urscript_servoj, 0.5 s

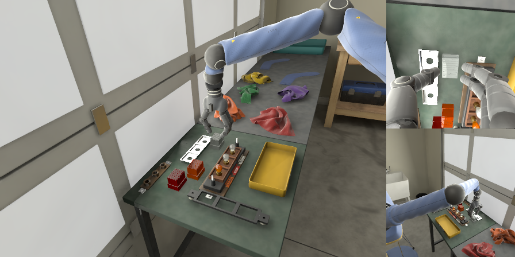R joints 123 32 -129 87 -72 29 -46, 863 -287 884, -1 0 -100, -99 -10 1, 48, tips 0 -36 177, 15 35 178, -15 34 178. Torso joints 476. Base. Camera 373 521 1465, 52 -68 -51, -82 -57 -9
servoj([2.1545, 0.5519, -2.2466, 1.5212, -1.2637, 0.5090, -0.7957])
rq_move(174)
set_thumb([0.000, -0.036, 0.177])
set_index([0.015, 0.035, 0.178])
set_middle([-0.015, 0.034, 0.178])
set_torso([0.476])
set_base([0.000, 0.000, 0.0000])

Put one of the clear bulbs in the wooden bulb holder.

servoj([2.2368, 0.5873, -2.1985, 1.6810, -1.2985, 0.5147, -0.2106])
rq_move(207)
set_thumb([0.000, -0.024, 0.175])
set_index([0.015, 0.023, 0.176])
set_middle([-0.015, 0.024, 0.177])
